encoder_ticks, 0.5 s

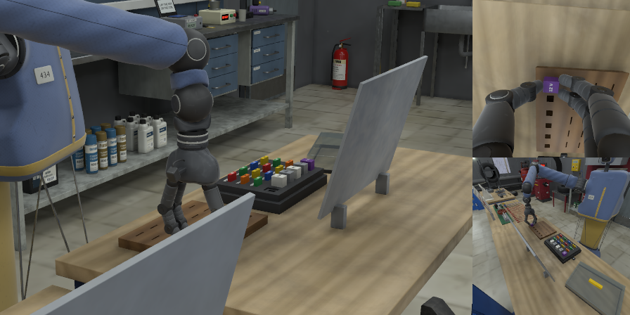R joints 128 58 -136 110 -72 14 -28, 688 -468 55, 0 0 -100, -97 26 0, 27, tips 0 -26 176, 15 23 178, -15 23 178. Torso joints 598. Base. Camera 1141 -1853 624, -25 93 -27, 97 26 1
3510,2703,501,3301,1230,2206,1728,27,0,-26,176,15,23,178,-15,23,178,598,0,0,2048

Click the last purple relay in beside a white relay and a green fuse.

3545,2693,503,3303,1208,2235,1732,11,0,-20,175,15,18,177,-15,18,177,598,0,0,2048
